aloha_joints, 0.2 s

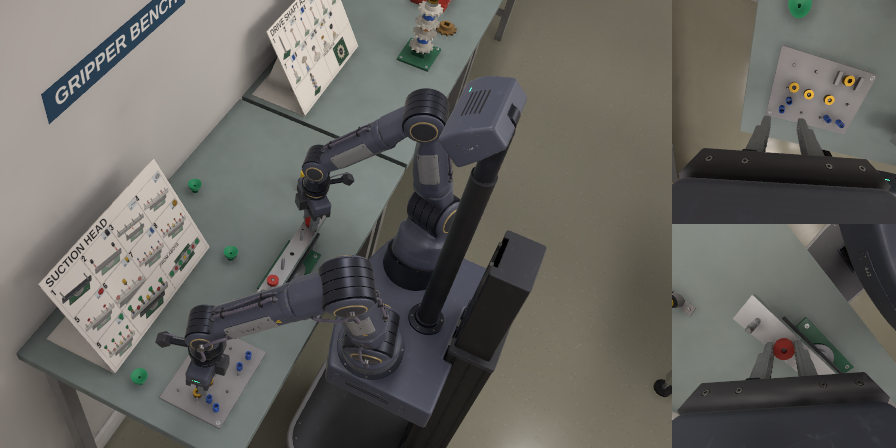R joints -66 33 -51 121 8 43 142, 349 -102 104, 0 -1 -100, -76 65 -1, 28. L joints 14 8 -19 110 -18 54 -13, 335 427 132, 0 0 -100, 18 -98 0, 37. Torso joints 540. Base. Camera -67 1016 1571, 19 -60 -77, -90 -43 12
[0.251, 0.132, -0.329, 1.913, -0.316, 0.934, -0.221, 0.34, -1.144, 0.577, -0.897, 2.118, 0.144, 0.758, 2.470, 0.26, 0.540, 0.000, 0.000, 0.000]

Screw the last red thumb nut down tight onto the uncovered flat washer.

[0.252, 0.132, -0.329, 1.914, -0.315, 0.933, -0.222, 0.34, -1.153, 0.575, -0.903, 2.120, 0.142, 0.760, 2.480, 0.17, 0.540, 0.000, 0.000, 0.000]
